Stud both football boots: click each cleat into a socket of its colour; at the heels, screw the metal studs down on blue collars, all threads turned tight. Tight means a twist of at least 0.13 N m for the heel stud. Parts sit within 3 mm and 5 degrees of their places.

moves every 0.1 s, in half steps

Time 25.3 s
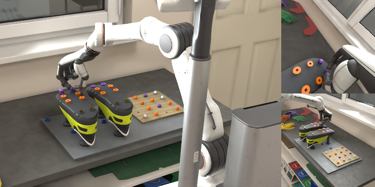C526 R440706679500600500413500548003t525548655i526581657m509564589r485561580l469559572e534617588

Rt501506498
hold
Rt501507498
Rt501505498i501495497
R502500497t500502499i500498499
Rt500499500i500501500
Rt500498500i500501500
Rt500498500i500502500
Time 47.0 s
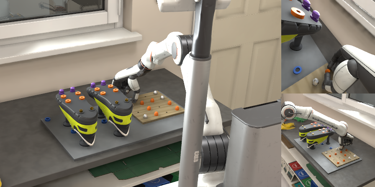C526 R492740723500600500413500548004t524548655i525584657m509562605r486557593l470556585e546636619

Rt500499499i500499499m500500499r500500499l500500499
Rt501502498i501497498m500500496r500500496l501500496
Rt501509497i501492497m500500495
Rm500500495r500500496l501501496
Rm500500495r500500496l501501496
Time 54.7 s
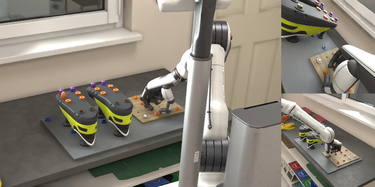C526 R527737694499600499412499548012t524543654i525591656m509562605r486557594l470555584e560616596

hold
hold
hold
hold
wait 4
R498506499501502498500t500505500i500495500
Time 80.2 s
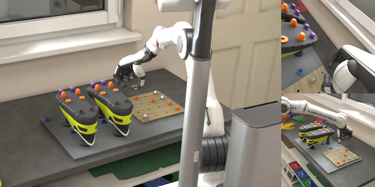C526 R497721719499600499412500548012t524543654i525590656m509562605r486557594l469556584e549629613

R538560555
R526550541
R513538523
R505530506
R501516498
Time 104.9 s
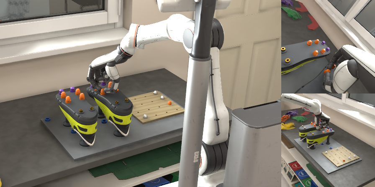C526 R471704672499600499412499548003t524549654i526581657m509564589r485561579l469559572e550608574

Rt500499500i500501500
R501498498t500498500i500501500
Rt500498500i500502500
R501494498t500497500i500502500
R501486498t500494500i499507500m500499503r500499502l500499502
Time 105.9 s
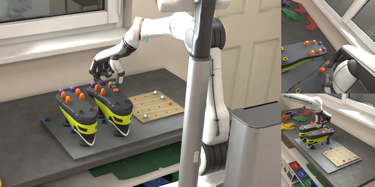C526 R476698676499600500412499548013t524542655i524591657m509561602r486558587l469556579e552608574

R579504551m499501503r500500503l501498504
R585510556r500500503
R587518558m500500501r500500503l500501502
R585522556m500500501r500500503
R584528555l500501501
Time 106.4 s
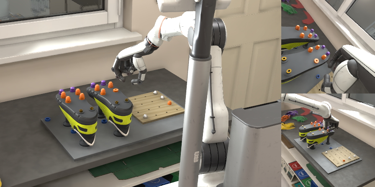C526 R499702691498600499412499548013t524542655i524591657m509562605r486558592l469555584e554610582

R585532554r500499502l501501501
R582536554
R581540553501500498500
R579544551
R576548549
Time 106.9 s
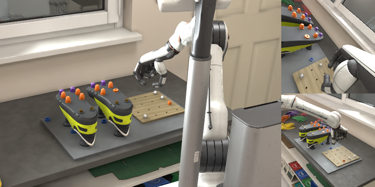C526 R521712705498600499412499548013t524542655i524591657m509562605r486557594l470556584e559616596

R574554548
R571560545
R563560539
R553560533
R540554526
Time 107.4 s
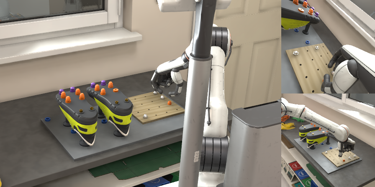C526 R539728717498600499412499548013t524542655i524591657m509562605r486557594l470556584e565626611

R528544517
R514532508
R506524502
R501514498
hold
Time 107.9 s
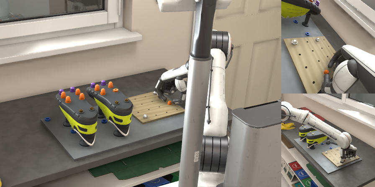C526 R543738720499600499412499548013t524542655i524591657m509562605r486557594l470556584e566630615

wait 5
R498498499
hold
hold
hold
R500506497501502498500t500505500i501495500
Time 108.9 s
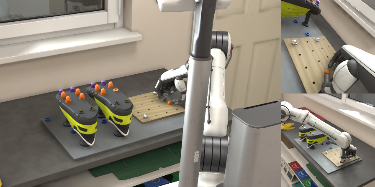C526 R543738720499600500412499548013t524543655i524591657m509562605r486557594l470556584e566630615

R500514497
R500510497501500498500i501494500
Rt500502500i500494500
Rt500502500i500495500
Rt500502500
Rt500499499i500498499
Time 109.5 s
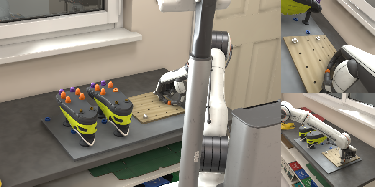C526 R543740720500600500413500548003t524548655i525583657m509562605r486557594l470556584e566630615

Rt501502498i501496497m500500498r500501498l500500498
Rt501505497i502493496m500500495r500500496l500500496
Rt501507497i501493497r500500496l501500496
Ri501493498m500500495r500500496l501501496
Rm500500496r500500496l501501496
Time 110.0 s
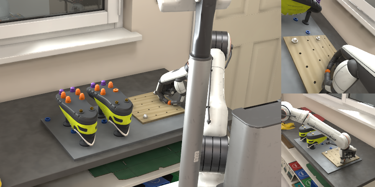C526 R543740720500600500413500548002t525549654i526581656m509562600r486557589l470556580e566630615

R501490498t500507498i501493497m500500496r500501496
R500480497m500500496r500501496l500501497
R493470492m500500496r500501496l500501497
R484466488m500500496r500501496l500501497
R466458476t501507497m500500496r500501496l500501497
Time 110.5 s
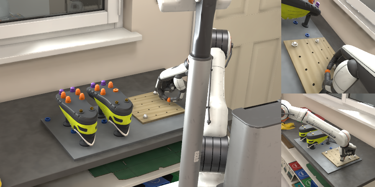C526 R541735719500600500413500549002t524549654i526581657m509562593r486558583l470558575e565628613

R445448463
R428442452m500502498r499502498l500501498
R422442447
R417442443
R416446442m500501499r500502499
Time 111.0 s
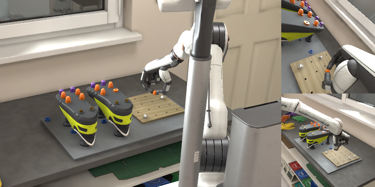C526 R523720707500600501413500549003t524549654i526581657m509564590r486560580l469559572e559618598

R413448442
R415450444
R416450442
R416450442
R419452444
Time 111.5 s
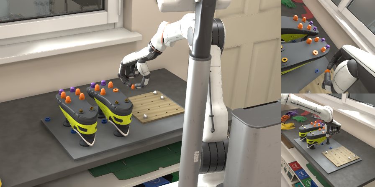C526 R499707692501600501413500549003t524549654i526581657m509564589r486561579l469559572e554611584

R425458449498500503500
R442468457
R458476470
R479486484
hold
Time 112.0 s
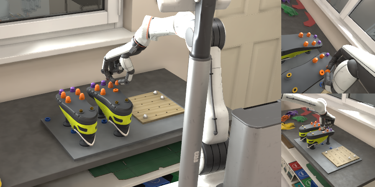C526 R484699682500600500413500549003t524549654i526581657m509564589r486561579l469559572e552609577

hold
R501500498
R500500497
R497508490500498500500
R497516485
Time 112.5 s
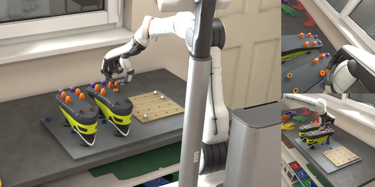C526 R484700682500600500412500548003t524549654i526581657m509564589r486561579l469559572e552609577

R495516486
R499512492
R502510497
R501510498
hold
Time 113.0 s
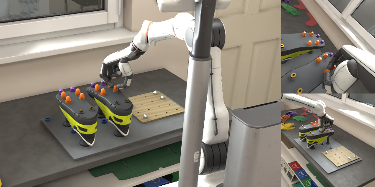C526 R483704680500600500412500548003t524549654i526581657m509564589r486561579l469559572e552609577

R501502498
hold
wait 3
R504500498
hold
hold
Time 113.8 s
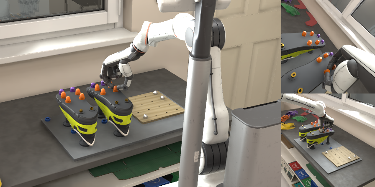C526 R483704680500600500412500548003t524549654i526581657m509564589r486561579l469559572e552609577

Rt501505498i501495497
Rt500502499i500498499
Rt500499500i500501500
Rt500498500i500501500
R501498498t500498500i500502500
R501496498t500497500i500502500
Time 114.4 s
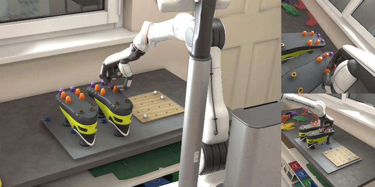C526 R484704680500600500412500548006t524547654i526583657m509564589r486561579l469559572e552609577

R501488498t500494500i499507500m500499503r500499502l500499502
R501478498i499508500m500499508
R501472498m500499508r500497508l500499506
R504468498t500499501m500500509r500498505l502496506
R505460496m500499508r500496506l501498508
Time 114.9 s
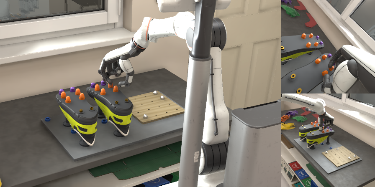C526 R484699680500600500412500548015t524541654i524592657m509563598r486558586l469557578e552608575

R506452495m500499507r500497505
R509454495m500500503l500501504
R509464495m500500502r500500503l501500502
R505480496r500501502l501500502
Rr500501502
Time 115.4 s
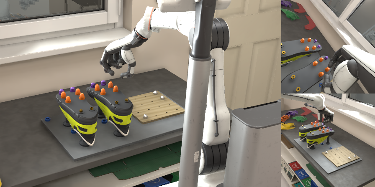C526 R485689679500600500412500548015t524541655i525592657m509562605r486556592l470556584e554608572

R501498498l500500501
Rr500501501
hold
Rt518507503i500507503m500499506r500500502
Rt550532498i496552511m498513543r499500523l500498509
Rt564557482i504586499m495573572r494537568l495510542
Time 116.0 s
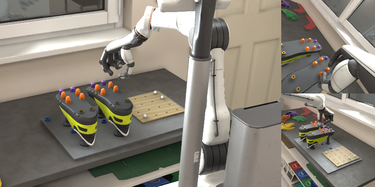C526 R485689679500600500412500548013t547551659i523608664m508561620r486555600l470555587e554608572

Rt548575462i512588481m497636543r489610566l482559561
Rt508576450i512551477m500632496r491638521l471609530
Rt489550465i509519486r495601480l475599496
Rt487522485i505509491m501522484r500540477l493550481
Rt494501502i498492509m500499501r500511491l500515488
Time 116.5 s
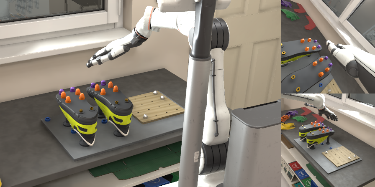C526 R485689679500600500412500548038t585645606i537697644m506710652r475697647l441665630e554608572

Rt496480515i488446534m498440527r501474517l503495503
Rt484460519i486400539m500374504r505399519l510446519
Rt468443511i493390519m503368451r509365470l521396494
Rt457440494i500429501m504421434r509399432l522403453
Rt468458490i502471496r504462435l506449440
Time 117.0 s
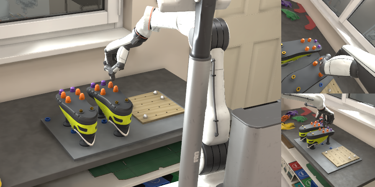C526 R485689679500600500412500548000t551587623i523580680m508564623r485561624l461565623e554608572

Rt483480492i500495499l507490463
Rt492496496i500496499m500499492r500500491l505501489
R501498498500498503500t498497498m500500493l502500497
R501502498502496507500t498497498i501495499
R503504500506492512500t498497499
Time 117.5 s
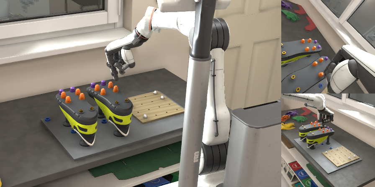C526 R485690679498600500412498547000t533564614i524571678m509562606r486557594l468555585e554607572

R504508498508488519500t497499500i500497499
R504512498510486523500
R504514498510486523500
R506512499508488522500
R504508501506490518500
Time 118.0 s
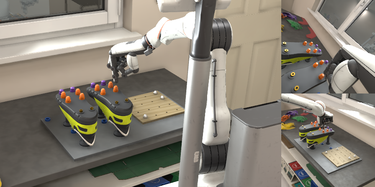C526 R485692679478597508409477535000t530563614i524567677m509562606r486557594l469555585e556607572

R503506500505492514500
R501504498502496507500
hold
hold
hold
R501508498
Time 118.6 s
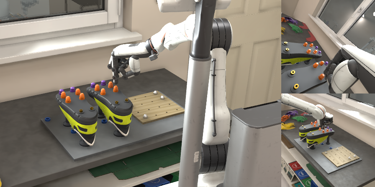C526 R484693679472596509409471531000t530563614i524567677m509562606r486557594l469555585e556608573

R503520500499500502500
R503530500
R503532500
R502540497
R502550497
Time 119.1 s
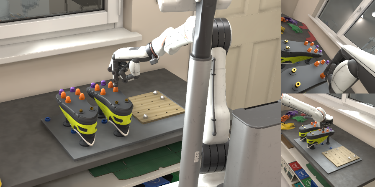C526 R484697679470595509410469531000t530563614i525567677m509562606r486557594l468555585e556608575

R502552497
R501546498
R501516498i500501500
R499484502
R489472517i500501500
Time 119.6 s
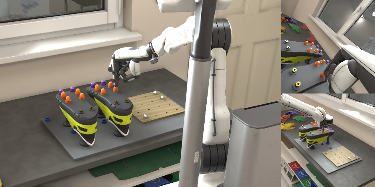C526 R484696680471595509410470531000t530563614i525566676m509562606r486557594l469555585e556608574

R480470532
R475488542i499503501
R476502540
R486514525
R497522508i500501500
